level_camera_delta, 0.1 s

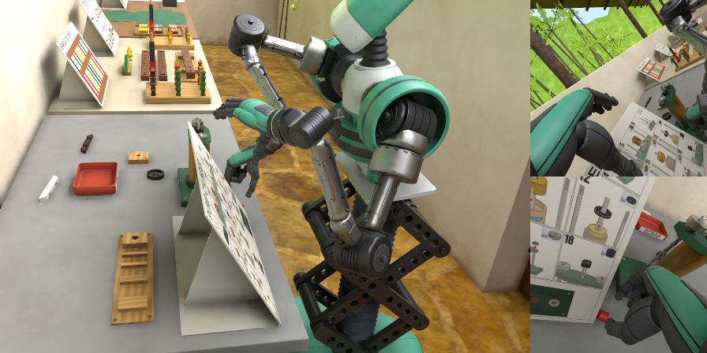R -22 660 1177, -1 99 -14, -99 1 15, 19, tips 15 23 124, 15 70 126, 6 44 75, -10 40 66, -21 39 60. L -19 419 982, -40 80 45, 53 60 -59, 96, tips 15 12 123, 21 -106 124, 4 -106 125, -13 -107 122, -28 -104 102. Base. Camera 1536, 3 46 89, 100 -7 0

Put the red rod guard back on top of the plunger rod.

R504519498500497500500t500500500i500500500m500500500r500499500l500501500 L500500500 B500500500
